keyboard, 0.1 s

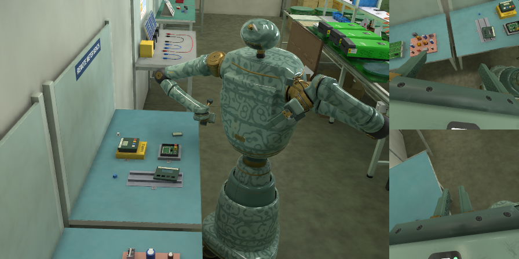R 114 934 1869, 20 61 77, 97 0 -25, 19. L 286 574 1147, -74 67 2, 29 30 91, 110. Base. Camera 1774, 2 47 88, 100 -5 0

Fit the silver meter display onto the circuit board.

R> a3 f1 s2
